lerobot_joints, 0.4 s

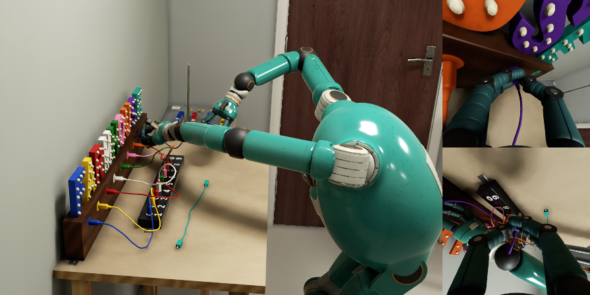R joints 129 104 -101 128 100 -36 -110, 507 -215 968, 49 50 -71, -86 43 -28, 0, tips 0 -8 144, 12 -4 141, -12 12 147. L joints 121 6 -98 37 -132 14 17, 740 -264 943, 71 -62 -34, -33 -71 62, 0, tips 0 9 145, 12 5 141, -12 -11 147. Torso joints 384. Base. Camera 307 1719 1744, 7 -92 -39, -100 -9 3
{"right_j1.pos": 128.7, "right_j2.pos": 103.7, "right_j3.pos": -100.7, "right_j4.pos": 127.9, "right_j5.pos": 99.7, "right_j6.pos": -35.7, "right_j7.pos": -109.8, "right_grip.pos": 0, "right_thumb_x.pos": 0.0, "right_thumb_y.pos": -8.4, "right_thumb_z.pos": 143.9, "right_index_x.pos": 11.5, "right_index_y.pos": -4.1, "right_index_z.pos": 141.0, "right_middle_x.pos": -11.5, "right_middle_y.pos": 11.6, "right_middle_z.pos": 147.0, "left_j1.pos": 121.4, "left_j2.pos": 6.3, "left_j3.pos": -98.5, "left_j4.pos": 37.3, "left_j5.pos": -132.0, "left_j6.pos": 13.5, "left_j7.pos": 17.4, "left_grip.pos": 0, "left_thumb_x.pos": 0.0, "left_thumb_y.pos": 8.6, "left_thumb_z.pos": 144.8, "left_index_x.pos": 11.5, "left_index_y.pos": 5.1, "left_index_z.pos": 140.9, "left_middle_x.pos": -11.5, "left_middle_y.pos": -11.2, "left_middle_z.pos": 146.6, "t1.pos": 384.0, "forward.pos": 0.0, "left.pos": 0.0, "turn_left.pos": 0.0}

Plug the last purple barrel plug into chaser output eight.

{"right_j1.pos": 128.7, "right_j2.pos": 103.6, "right_j3.pos": -100.7, "right_j4.pos": 127.9, "right_j5.pos": 99.5, "right_j6.pos": -35.7, "right_j7.pos": -109.6, "right_grip.pos": 0, "right_thumb_x.pos": 0.0, "right_thumb_y.pos": 13.9, "right_thumb_z.pos": 131.7, "right_index_x.pos": 11.5, "right_index_y.pos": -14.9, "right_index_z.pos": 133.9, "right_middle_x.pos": -11.5, "right_middle_y.pos": -22.3, "right_middle_z.pos": 126.1, "left_j1.pos": 121.0, "left_j2.pos": 8.1, "left_j3.pos": -96.9, "left_j4.pos": 41.6, "left_j5.pos": -140.3, "left_j6.pos": 16.5, "left_j7.pos": 24.2, "left_grip.pos": 0, "left_thumb_x.pos": 0.0, "left_thumb_y.pos": -20.5, "left_thumb_z.pos": 125.8, "left_index_x.pos": 11.5, "left_index_y.pos": 15.0, "left_index_z.pos": 134.4, "left_middle_x.pos": -11.5, "left_middle_y.pos": 16.8, "left_middle_z.pos": 132.7, "t1.pos": 384.9, "forward.pos": 0.2, "left.pos": 0.0, "turn_left.pos": 0.0}
